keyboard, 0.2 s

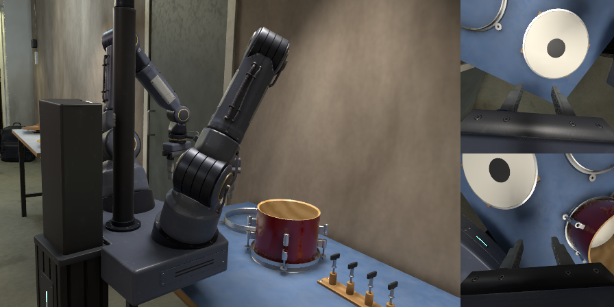R -10 371 1210, 1 100 -1, 96 0 27, 52. L -178 370 1425, -1 100 -1, -51 -1 -86, 52. Base. Camera 575, 1 19 98, 100 -6 0

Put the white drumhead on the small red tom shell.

R> a22 f39 w9 q6 L> a14 f40 w2 e8
